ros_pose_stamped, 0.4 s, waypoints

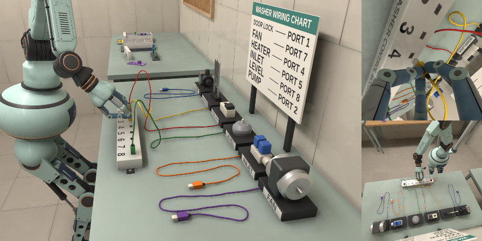R 302 -374 84, 67 -2 -74, 74 0 67, 7, tips 0 -6 142, 14 5 146, -14 5 146. Base. Camera 313 -1347 536, 16 88 -45, 98 -18 0
pose: {position: {x: 0.3018, y: -0.3740, z: 0.0844}, orientation: {x: 0.661, y: 0.658, z: 0.250, w: 0.261}}
gripper: {position: 0.0074}
thumb: {thumb_x: 0.0000, thumb_y: -0.0058, thumb_z: 0.1423}
index: {index_x: 0.0139, index_y: 0.0048, index_z: 0.1456}
middle: {middle_x: -0.0138, middle_y: 0.0051, middle_z: 0.1459}
base: {forward: 0.0000, left: 0.0000, turn_left: 0.000}

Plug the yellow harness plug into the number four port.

pose: {position: {x: 0.3036, y: -0.3733, z: 0.0744}, orientation: {x: 0.661, y: 0.658, z: 0.250, w: 0.261}}
gripper: {position: 0.0054}
thumb: {thumb_x: -0.0005, thumb_y: -0.0053, thumb_z: 0.1423}
index: {index_x: -0.0132, index_y: -0.0003, index_z: 0.1296}
middle: {middle_x: 0.0131, middle_y: 0.0009, middle_z: 0.1299}
base: {forward: 0.0000, left: -0.0002, turn_left: 0.000}
